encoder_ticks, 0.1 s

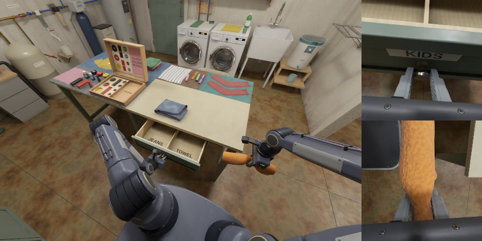R joints 20 29 34 115 -41 51 -55, 406 -167 957, 0 8 -100, 100 8 0, 26. L joints 60 75 3 123 -31 -62 -43, 350 312 686, 72 0 -70, 0 -100 0, 27. Torso joints 554. Base. Head 24 50. Camera 44 32 1563, 59 26 -77, 41 -91 0
2281,2383,2433,3351,1580,2633,1420,26,2730,2900,2085,3445,1694,1345,1561,27,554,0,0,2048,2322,2616

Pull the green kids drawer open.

2281,2382,2433,3352,1580,2632,1420,25,2738,2899,2076,3456,1686,1341,1561,0,554,0,0,2048,2322,2616
